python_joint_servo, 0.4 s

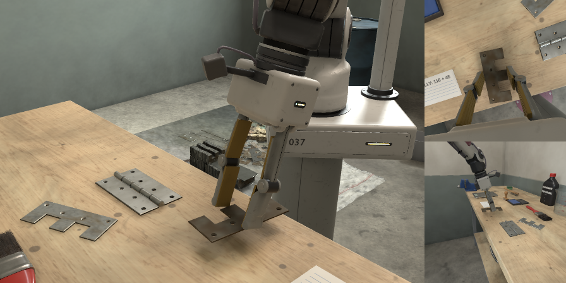R joints 12 29 97 -18 41 53, 581 -175 49, 19 -25 -95, -79 -61 0, 53. Camera 1137 -181 391, -91 -5 -42, -5 100 0
arm.servo_j([0.208, 0.509, 1.698, -0.315, 0.713, 0.921])
arm.gripper.move(0.053)

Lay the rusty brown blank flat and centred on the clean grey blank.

arm.servo_j([0.383, 0.568, 1.525, -0.302, 0.836, 0.949])
arm.gripper.move(0.043)
